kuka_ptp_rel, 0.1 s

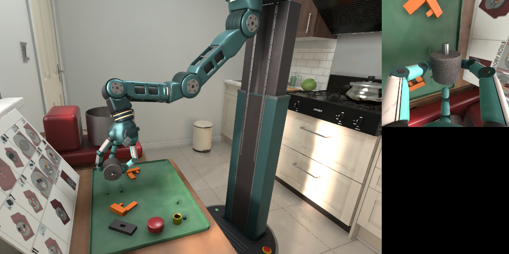R joints 4 42 54 22 -107 42, 625 -6 88, 33 -9 -94, 66 -69 30, 71, tips 0 -38 152, 36 21 156, -45 26 153. Torso joints 704. Base. Camera 824 664 445, -58 -76 -31, -80 60 4

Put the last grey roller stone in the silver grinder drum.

GRIP(55.7)
